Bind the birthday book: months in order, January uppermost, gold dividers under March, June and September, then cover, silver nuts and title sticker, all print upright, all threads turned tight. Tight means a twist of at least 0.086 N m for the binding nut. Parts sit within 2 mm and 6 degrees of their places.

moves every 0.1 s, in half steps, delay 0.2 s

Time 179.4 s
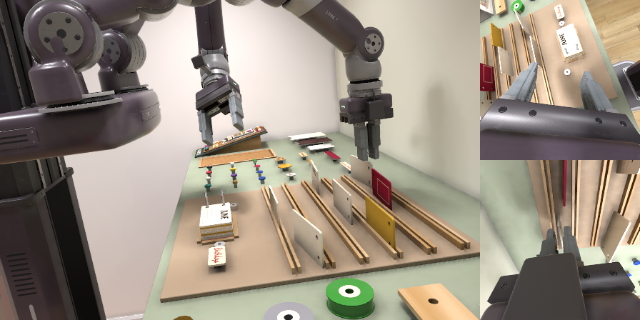C513 R563556445500600499402500483014e507459428 L488532447504570429412537531070e479422489

R497516500
hold
R497500500
hold
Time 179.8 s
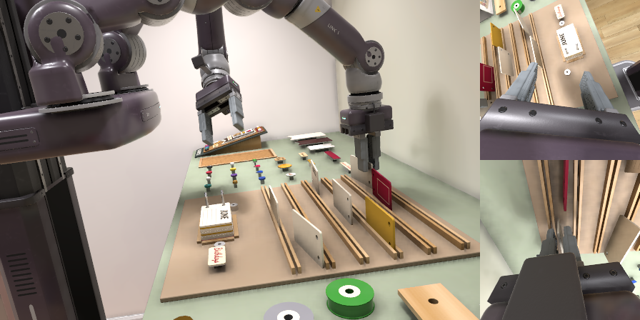C513 R563561446500600499402500483014e508464429 L488532447504570429412537531070e479422489

R500498500500500500486
hold
R497498500
hold
hold
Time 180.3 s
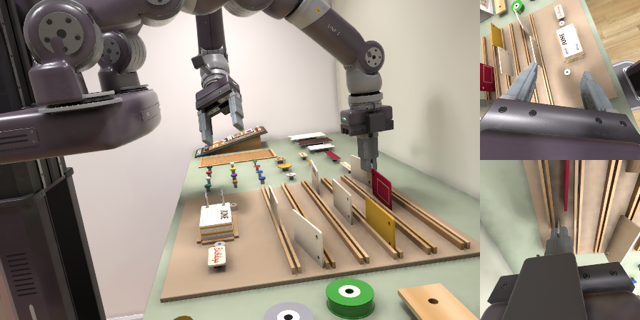C513 R563561446500600500402500483002e508464429 L488532447504570429412537531070e479422489

hold
R497482500 L497498500501504494500
R497460500502500499500 L497498500500508490500
R500434500 L497498500500514484500
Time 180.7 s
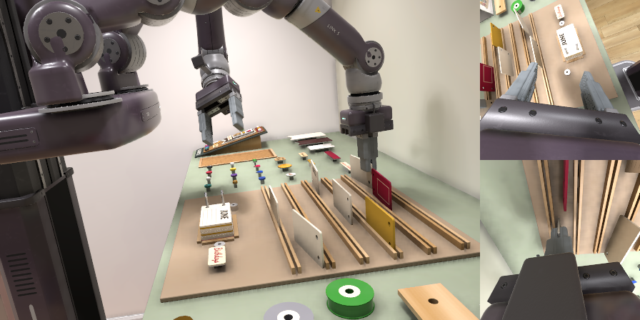C513 R563561446500600499402500483002e508464429 L488532447504570429413537532070e479422489

R497418500502498499500 L497500500503522478500
R490424497503496498500 L497500500503526475500
R485446497504492499500 L499498498502526473500
R471472495508482504500 L499498498502526473500
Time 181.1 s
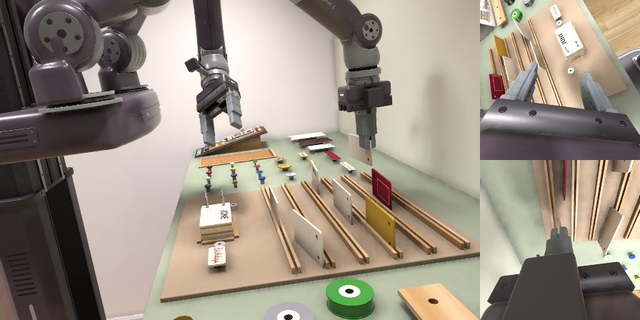C513 R563546446502600501402502481002e506454428 L488532447504571429424548543070e479422489

R457490494512474506500 L497498500502526473500
R448496493515470506500 L497498500502526473500
R445498492515466506500 L497500500502526473500
R445498492517466505500 L499500498502526473500
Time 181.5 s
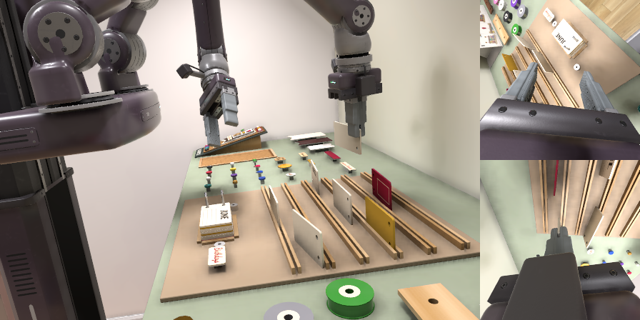C513 R556541445499600509406502467002e502444425 L488532447505571429445561557070e478422489

R447498494518468503500 L500498500502526473500
R447498494520468502500 L498498501502526473500
R445498492520466499500 L497498500502526473500
R445496492520468497500 L497498500503522478500
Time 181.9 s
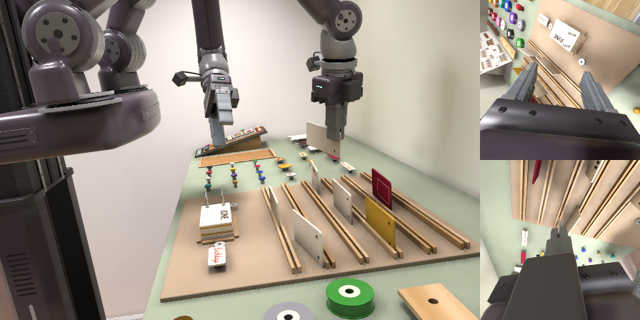C513 R544541443493598521417506445002e499438420 L488532447505571429472569567070e477422489

R445496492520468497500 L497498500502516483500
R447496494521468494500 L497500500500510490500
R449498494522470493500 L500500500499506496500
R448498493521470491500 L500498500500502497500
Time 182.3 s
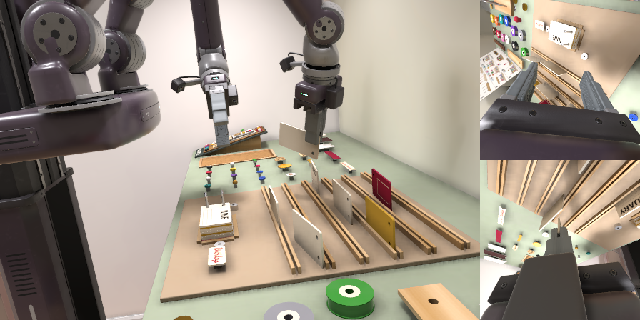C513 R533540441489594533433518428002e495433415 L488532446505571430493571571070e476422489

R448496493521470488500
R448496493521472488500
R449496494522472485500
R449496494522474483500 L497500500
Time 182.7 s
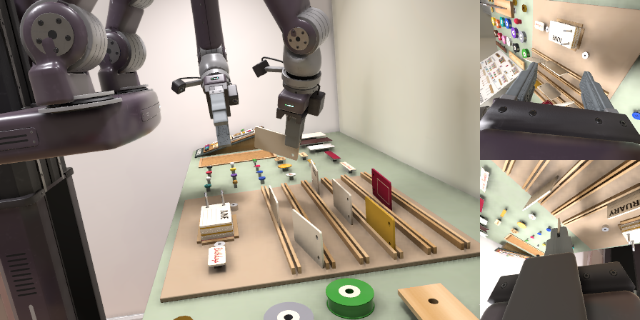C513 R520540439487587548455538419002e491431409 L488532446505571429496571571070e476422489

R449496494522474483500
R452496495521476481500 L499504496
R454496493520478477500 L500508490
R454496493520478474500 L498512488
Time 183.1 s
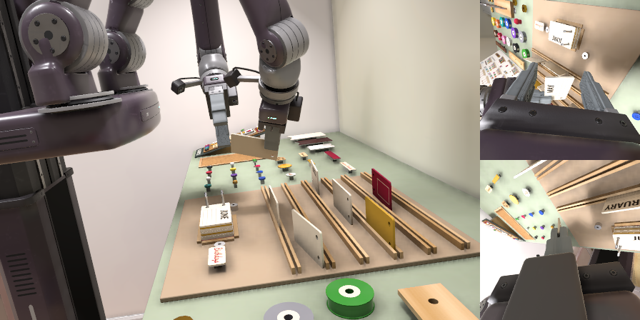C513 R511539438488581558474554420002e487430405 L488532446505571429496571571070e477422489

R455496495518480475500 L498512488
R463496496515484478500 L498512488
R472498497512488483500 L498510488
R486498498505494491500 L498506494
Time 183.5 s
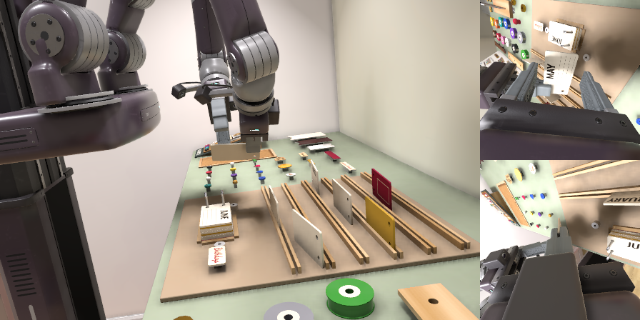C513 R502539436494573568497568427002e482431400 L488535443505571430496571571070e478425486

R494498499502498496500 L499502498
R496498501
hold
hold
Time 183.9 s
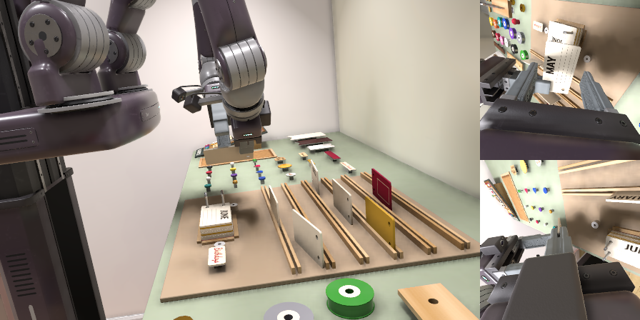C513 R499538436495570571504571430002e481432398 L488537442505571430496571571070e479427485

L502502496
L506508488501500502500
L506514485
L503516485
L502510486
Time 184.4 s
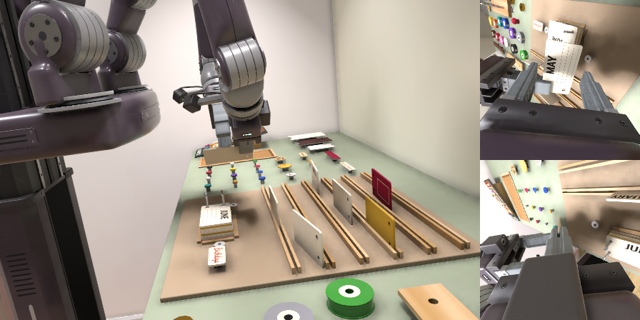C513 R499538436495570571504571430002e481432398 L489537441505571430495570571070e480428483

L498506491500498500500
L498504497
hold
hold
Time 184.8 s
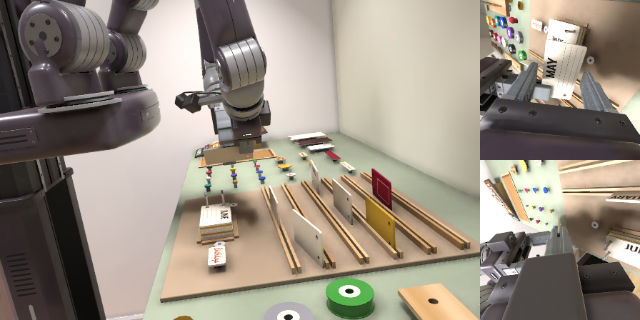C513 R499538436495570571504571430002e481432398 L490540438505571430495570571070e481430480

L498498501500500500481
hold
hold
hold
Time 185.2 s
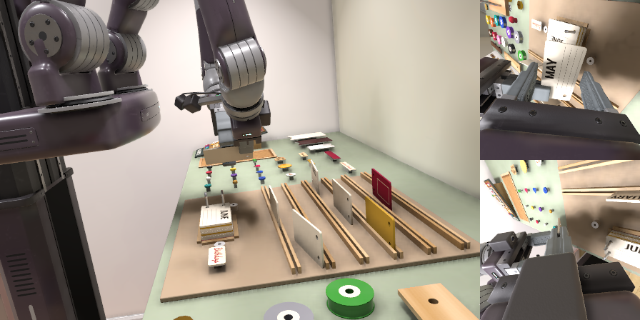C513 R499538436495570571504571430002e481432398 L490541437505571430494570571069e481431480

hold
hold
R498498501500500500512
hold
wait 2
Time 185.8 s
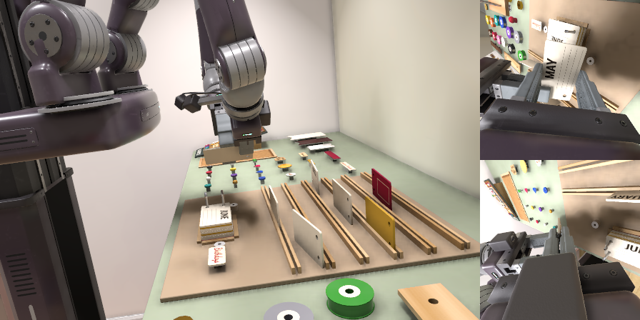C513 R499538436495570571504571430014e481432398 L490541437505571430494570571055e481431480

R499496498
R498490491
R498482481498500501500
R502474470497502502500
R507478467495508507500 L497498500500498503500
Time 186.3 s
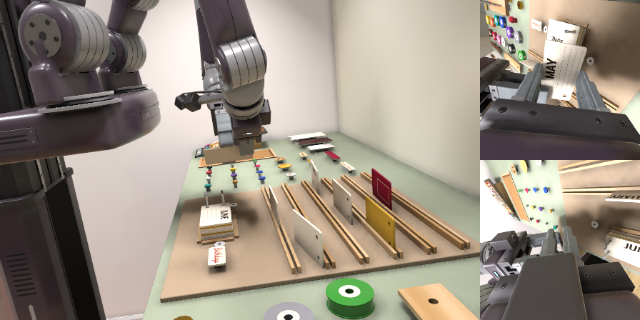C513 R499537435495570571504571430014e480431397 L490541437505571430494570571055e481431480

R511490468490516513500 L498500497502496506500
R515502470485520517500 L495502494507492515500
R519506469485524520500 L493504488510486523500
R519508469485526520500 L490504485514482527500
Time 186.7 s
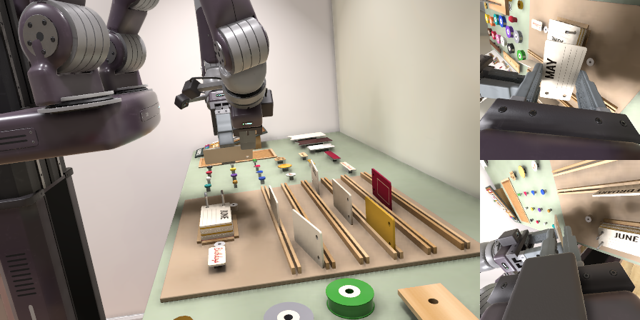C513 R501534428496573568496568427014e478427394 L490541437504572431492569571055e481430480

R516508469485526517500 L489504483517480528500
R515506470485526517500 L489504483516478526500
R518506471485526517500 L492504483517478525500
R518508471484526515500 L493504485519478523500
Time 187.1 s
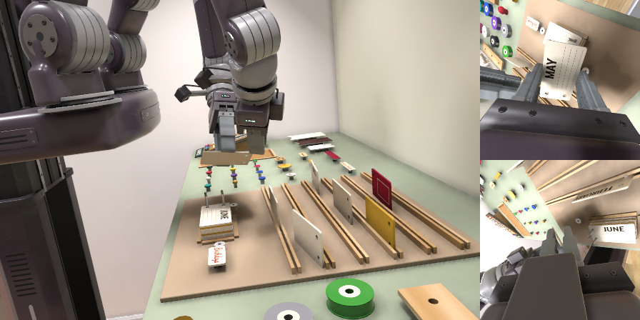C513 R506536420497581559469556423014e479426393 L488542433497580440466556576055e478428473

R518506471484526515500 L493504485517476522500
R518506471484528515500 L490504485518474519500
R518506471484528515500 L490504485519474518500
R516506469486530514500 L490504485519472518500
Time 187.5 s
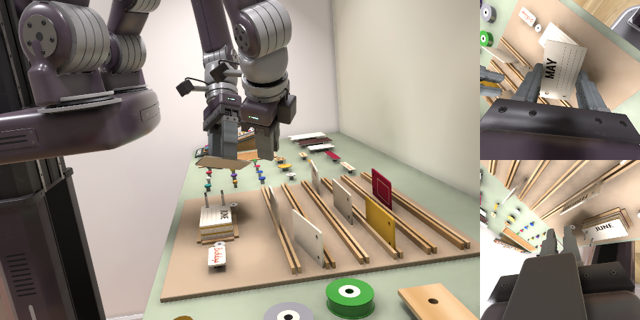C513 R510537414498586551450543425014e481425392 L487543430492586449447540575055e476427469

R516506469484530512500 L492504483519470518500
R518508471484530512500 L492504483520470515500
R519506469483530511500 L493504485520470512500
R516506469483530511500 L493504485520470509500
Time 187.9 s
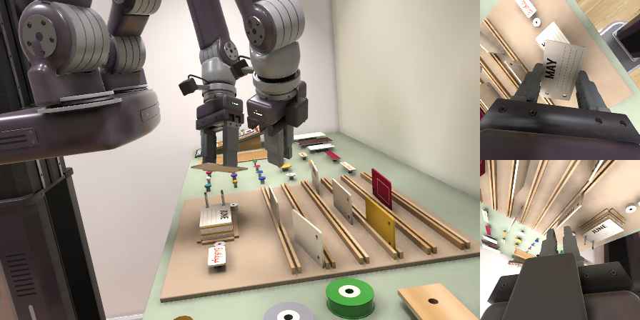C513 R514539407498591541430528434014e483425392 L486545426490591460428521566055e473426463

R518506471485532510500 L492504486519470508500
R519506469485532510500 L493504485521468507500
R518506468483532508500 L495504484519466505500
R518506468485534507500 L493504485518466503500
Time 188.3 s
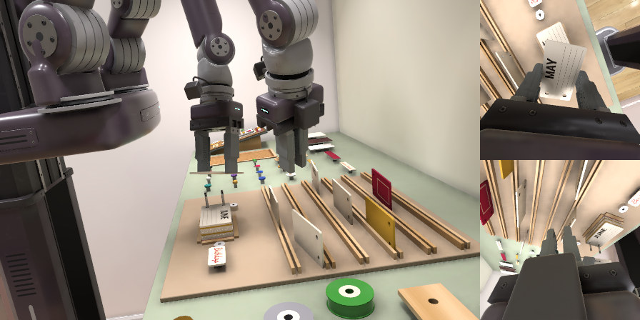C513 R519541399498596529413513453014e486426391 L485546422490596474412504547055e469427456

R518504468484534505500 L492502483518466501500
R518504468484534505500 L493502485519466498500
R518506468484534505500 L495504484519466498500
R519506467482534504500 L495508484518466496500
